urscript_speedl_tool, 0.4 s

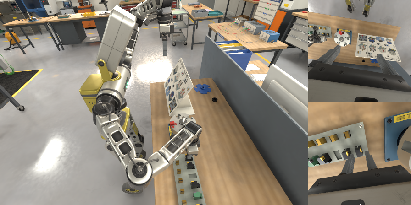R 131 730 385, -1 100 0, -4 0 100, 33. L 35 295 736, 0 100 0, 4 0 100, 110. Base. Camera 1688, -5 67 74, 100 7 0

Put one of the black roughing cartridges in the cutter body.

speedl(in_tool([-0.001, -0.005, 0.069, 0.00, 0.00, 0.00]), a=5) # right
rq_move(179) # right
speedl(in_tool([0.000, 0.000, 0.000, 0.00, 0.00, 0.00]), a=5) # left
rq_move(0) # left
set_base([0.000, 0.000, 0.000])
